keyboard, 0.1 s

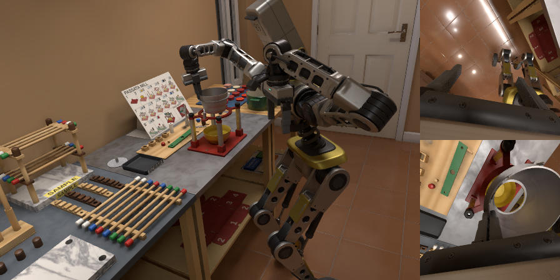R -94 449 1446, 13 99 4, 96 -14 24, 2. L 169 383 898, 0 100 0, -18 0 98, 110. Base. Camera 709, -4 43 90, 100 10 0

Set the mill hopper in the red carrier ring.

R> f3 x2
